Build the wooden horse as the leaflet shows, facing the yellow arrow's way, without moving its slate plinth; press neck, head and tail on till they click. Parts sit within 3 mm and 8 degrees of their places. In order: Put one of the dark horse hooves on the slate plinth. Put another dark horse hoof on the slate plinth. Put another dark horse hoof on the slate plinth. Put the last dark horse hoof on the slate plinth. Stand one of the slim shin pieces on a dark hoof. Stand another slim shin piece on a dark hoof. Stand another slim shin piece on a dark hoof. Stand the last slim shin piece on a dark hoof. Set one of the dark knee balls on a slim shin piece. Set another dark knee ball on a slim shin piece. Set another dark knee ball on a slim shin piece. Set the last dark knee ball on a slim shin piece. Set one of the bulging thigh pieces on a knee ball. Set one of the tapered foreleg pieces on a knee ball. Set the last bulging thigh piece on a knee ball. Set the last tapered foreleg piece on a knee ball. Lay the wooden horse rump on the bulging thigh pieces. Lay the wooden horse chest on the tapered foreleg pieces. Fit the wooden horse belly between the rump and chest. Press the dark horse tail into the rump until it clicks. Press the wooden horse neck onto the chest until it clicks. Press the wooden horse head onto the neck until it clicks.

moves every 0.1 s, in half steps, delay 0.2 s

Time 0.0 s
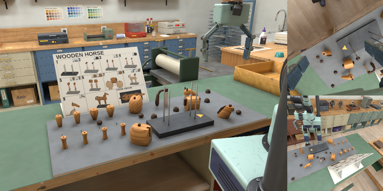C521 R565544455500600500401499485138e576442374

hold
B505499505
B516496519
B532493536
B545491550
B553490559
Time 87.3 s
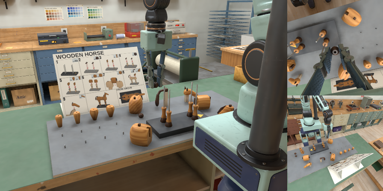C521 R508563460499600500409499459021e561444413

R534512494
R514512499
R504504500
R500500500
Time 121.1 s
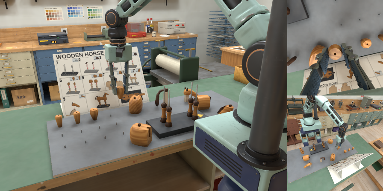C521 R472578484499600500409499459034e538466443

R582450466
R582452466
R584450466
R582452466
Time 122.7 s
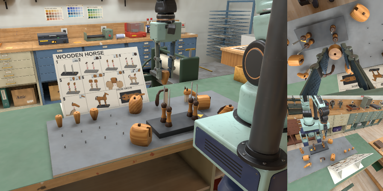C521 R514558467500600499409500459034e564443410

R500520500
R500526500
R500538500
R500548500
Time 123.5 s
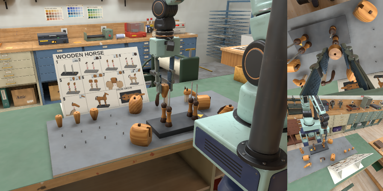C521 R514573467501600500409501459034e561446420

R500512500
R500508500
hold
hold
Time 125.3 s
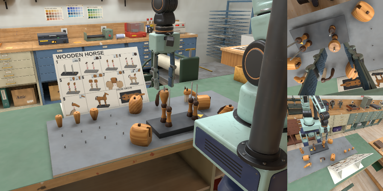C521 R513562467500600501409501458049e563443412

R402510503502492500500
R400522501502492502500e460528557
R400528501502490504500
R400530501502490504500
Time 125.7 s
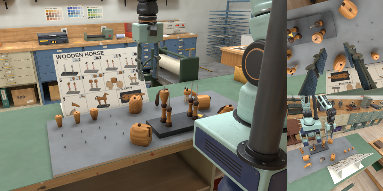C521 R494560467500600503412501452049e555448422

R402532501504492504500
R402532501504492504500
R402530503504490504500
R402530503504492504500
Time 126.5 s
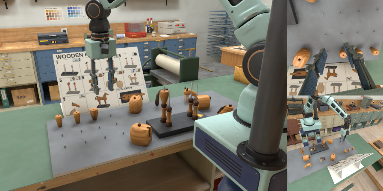C521 R454572467497600506419501442049e531464436

R400532501504492506500
R402532501504490506500
R402530503504490504500
R408532503504492504500
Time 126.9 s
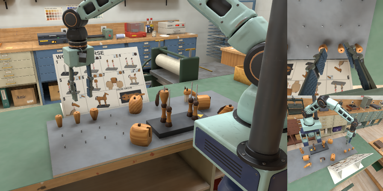C521 R432578467494600507423500437049e515479438

R420536504502492504500
R442536504502494504500
R466534502502496504500
R484524501
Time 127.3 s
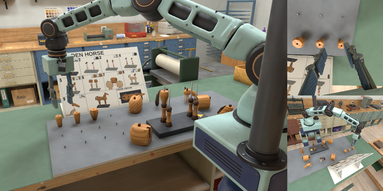C521 R413586468493599508427500432049e501499435

R494512502502498502500
hold
hold
hold
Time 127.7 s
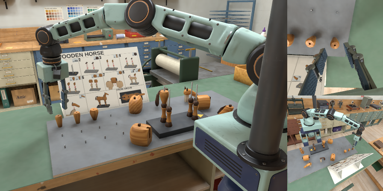C521 R409591468491599509428500430049e497507434

R500520500500500502492
R500542500
R500548500
R500538500
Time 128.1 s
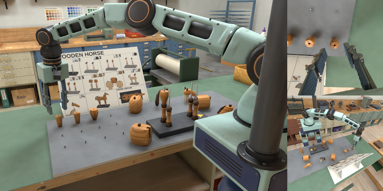C521 R409592468490599509429499430048e497506434

R500528500
R500518500
hold
R500502500
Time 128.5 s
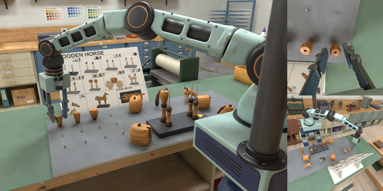C521 R409601468490599509428499430041e496510435

hold
hold
R500500500500500500480
hold
hold
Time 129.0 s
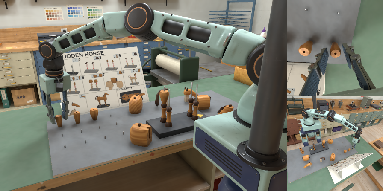C521 R409602468490599509429499430041e496511435

hold
hold
hold
R500496500
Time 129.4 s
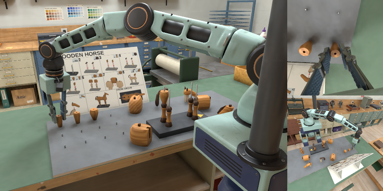C521 R409602468490599509429499430026e496511435

R500472500500500500490
R504444500500502500500
R528422502500504500500e531430512
R556420504500506500500e550404522
R581432506498508500500
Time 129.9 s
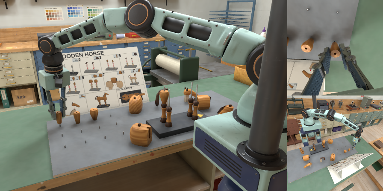C521 R409596468490599509428499430026e497507434

R597450505498508498500
R607464506500508498500
R609470508500508498500
R607472508498508498500
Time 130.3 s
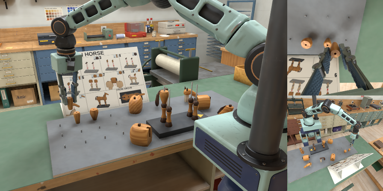C521 R424582469490599510425499434026e511484438

R607474508498508496500
R607474506498508496500
R609472508498508498500
R607472508498506498500
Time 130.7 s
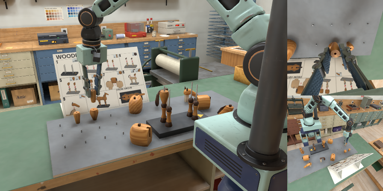C521 R451575471491599511420500439026e532463435

R609474508500506498500
R607472506500508498500
R607472506498508498500e568462465
R607474508498508498500e564466463
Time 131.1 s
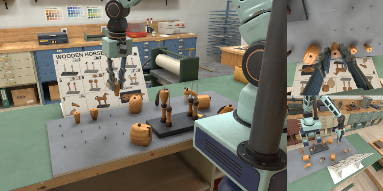C521 R471570473491599511418499443026e544455431

R609474510498508498500
R607472508500508498500
R607472508500508498500
R607472508500508498500
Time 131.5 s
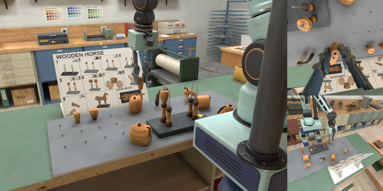C521 R495564475492599511415499448026e559447421

R607472508498508498500
R609472508498508498500
R605474508500508498500
R597482507500506498500
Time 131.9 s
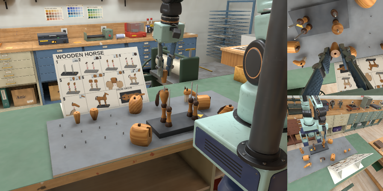C521 R518558476493599512412499453026e567442407

R585492506500506498500
R556508504
R532518504500504498500
R512514503
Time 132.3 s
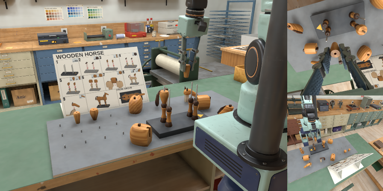C521 R539554478493599512410499457026e569440398

hold
hold
R500500500
hold
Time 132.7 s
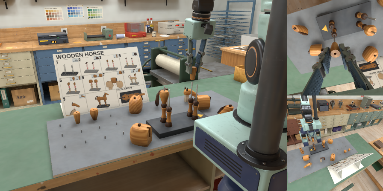C521 R543556479494599512409500459026e570440399

R500506500
R498512500
R498516500
R500516500
R500520498
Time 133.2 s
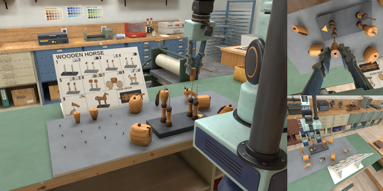C521 R543558479494599512409500459026e570440400

R500526498
R500538500
R500548500
R500550500
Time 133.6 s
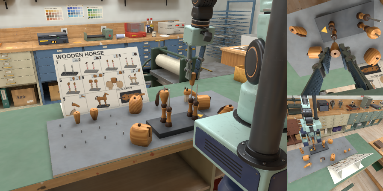C521 R543563478494599512409500459026e570441403

R500546500
R500534498
R500524500
R500514500
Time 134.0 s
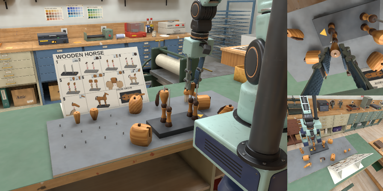C521 R543574479494599512409500459026e570442411

R500508500
hold
hold
R500500500
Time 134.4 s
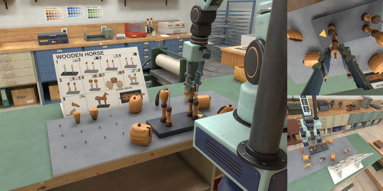C521 R543576479494599512409500459026e570443414

hold
R500500500500500500523
hold
hold
hold
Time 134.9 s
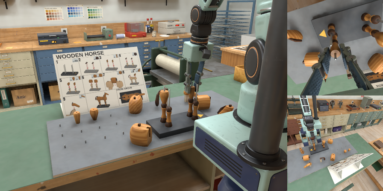C521 R543576479494599512409500459032e570443414

hold
hold
R500496500
R498474500
R494448500
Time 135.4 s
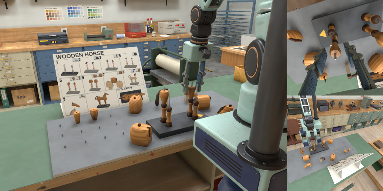C521 R543576479494599512409500459049e570443414

R476426500498500500500
R452422501496500498500
R426442505
R406468507496500498500
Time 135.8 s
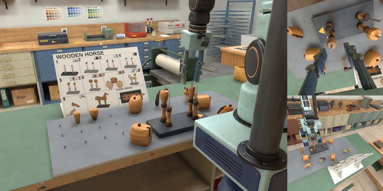C521 R538562479494599511409500459049e569441405

R396492506496500498500
R396510506496500498500
R396520506
R396526506498500500500e467528571
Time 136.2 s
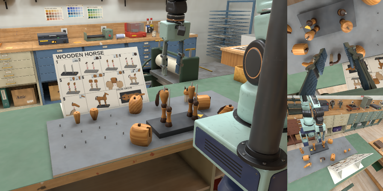C521 R519558480496600509409500459049e566442410

R396532504496500500500e461534571
R402534505
R402536505498498500500
R402538505498498500500
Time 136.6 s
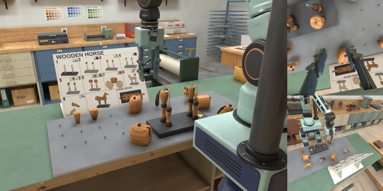C521 R497564480498600506409500459049e558449426

R402540505498500500500
R400540505498500500500
R402538505498500500500
R402538505498500500500
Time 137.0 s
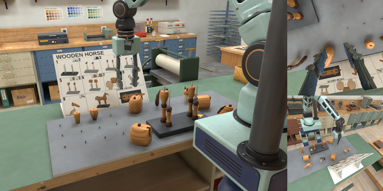C521 R476572481499600504409501459049e544459437

R402538505498500502500
R404540505498500502500
R416542506498500500500
R430544505498500500500
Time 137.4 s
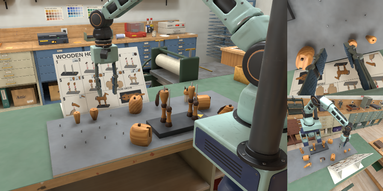C521 R452582482500600501409500459049e525477445

R454540503
R478532502
R492516501
hold
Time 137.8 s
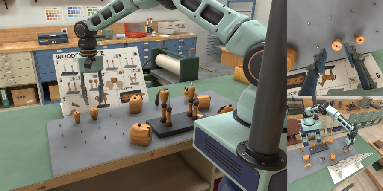C521 R441590483501600499409500459049e515490447

hold
hold
hold
R500524500
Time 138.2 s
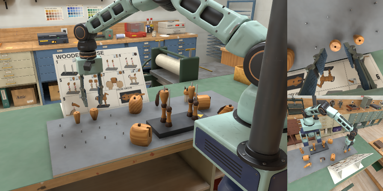C521 R441591483500600500409500459049e515490447

R500546500
R500552500
R500542502
R500530500
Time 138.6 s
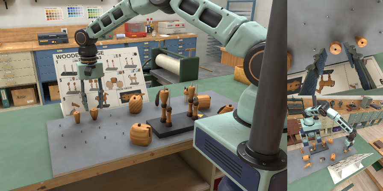C521 R441597483500600499409500459049e514492447

R498518500
R500510500
hold
hold
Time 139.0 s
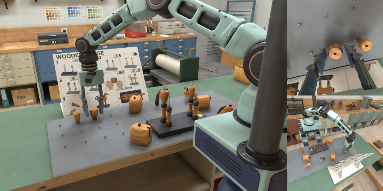C521 R441603483500600500409500459049e513495448

hold
R500500500498500500480
hold
R500500500
hold
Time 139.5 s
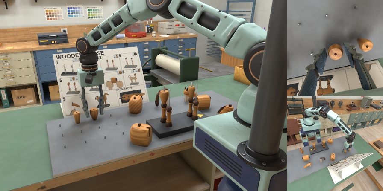C521 R441603483500600499409499459049e513496448

hold
hold
R500494500500500500491
R500472500e508488501
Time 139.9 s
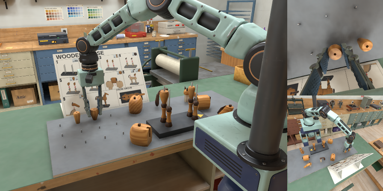C521 R441603483500600499409499459035e513496449

R504448498e516472499
R529432490
R557428480
R578436474
